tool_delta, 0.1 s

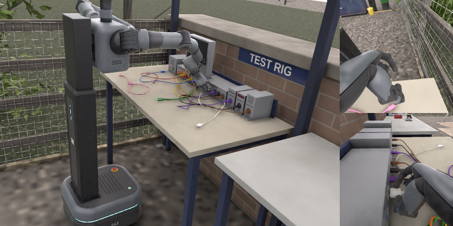R 299 684 1905, 55 82 16, 19 7 -98, 5, tips 10 31 107, 25 59 110, 6 45 63, -14 43 56. L -369 578 2222, -21 88 42, 71 -16 69, 18, tips 17 -22 108, 26 -70 109, 6 -44 75, -13 -40 67. Base. Camera 1568, 3 41 91, 100 -7 0

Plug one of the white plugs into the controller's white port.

R505498505499501499495t511526485i498474480m500500500r500500500 L500502501500500500501t500500500i501500500m500500500r500500500 B500500500
